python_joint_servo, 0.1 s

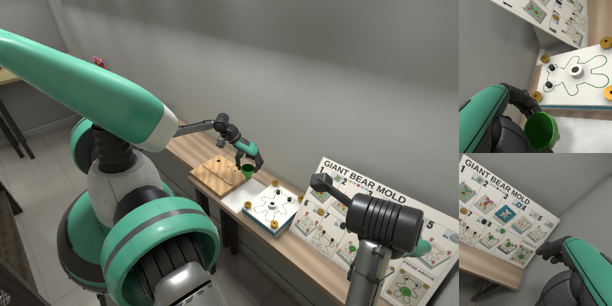R joints 2 66 46 128 78 -107 20, 338 -400 369, 0 0 -100, 100 0 0, 96, tips 15 -12 123, 21 106 124, 4 106 125, -13 107 122, -28 104 102. L joints 36 50 -36 113 62 -70 -2, 469 151 138, 0 0 -100, -71 70 0, 49, tips 16 -13 125, 23 -77 126, 7 -77 125, -10 -41 58, -22 -41 52. Torso joints 346. Base. Camera -12 -479 810, 42 68 -60, 83 -55 -3
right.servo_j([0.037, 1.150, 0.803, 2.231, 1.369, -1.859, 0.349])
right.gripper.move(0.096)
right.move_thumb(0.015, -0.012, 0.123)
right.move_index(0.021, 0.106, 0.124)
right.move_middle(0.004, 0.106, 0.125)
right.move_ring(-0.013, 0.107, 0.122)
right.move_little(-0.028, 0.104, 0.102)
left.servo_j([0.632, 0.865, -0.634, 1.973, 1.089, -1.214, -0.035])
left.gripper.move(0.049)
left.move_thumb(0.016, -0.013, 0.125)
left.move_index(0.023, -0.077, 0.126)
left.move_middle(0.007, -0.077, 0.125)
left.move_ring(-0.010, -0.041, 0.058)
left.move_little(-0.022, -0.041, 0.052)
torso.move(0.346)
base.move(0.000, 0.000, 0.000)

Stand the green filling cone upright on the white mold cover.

right.servo_j([0.037, 1.149, 0.803, 2.231, 1.369, -1.859, 0.348])
left.servo_j([0.699, 0.715, -0.727, 1.960, 0.955, -1.265, 0.075])
left.gripper.move(0.034)
left.move_thumb(0.015, -0.020, 0.124)
left.move_index(0.024, -0.073, 0.125)
left.move_middle(0.007, -0.072, 0.124)
left.move_ring(-0.010, -0.041, 0.057)
left.move_little(-0.021, -0.041, 0.053)
